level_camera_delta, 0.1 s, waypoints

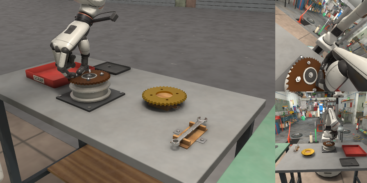R -226 329 914, 0 100 1, -62 1 -79, 0, tips 25 51 154, 26 79 156, 9 62 100, -14 57 89, -30 56 80. Base. Camera 409, -1 39 92, 100 1 0

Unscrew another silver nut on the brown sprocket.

R500500498498398499500t501502499i500497499m500501496r500501496l500501497 B500500500
